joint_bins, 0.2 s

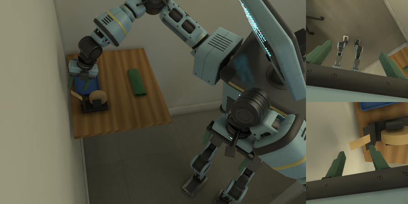R joints 17 121 -21 90 114 -41 -61, 457 -663 156, 29 -19 -94, -78 52 -35, 56. L joints 132 8 -68 92 -76 112 -92, 432 -8 335, 0 0 -100, 0 -100 0, 110. Torso joints 368. Base. Camera 891 35 963, -55 -37 -74, -64 76 10

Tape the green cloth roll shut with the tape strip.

119 124 132 124 125 131 131 129 128 128 128 128 128 128 128 255 128 128 128 128
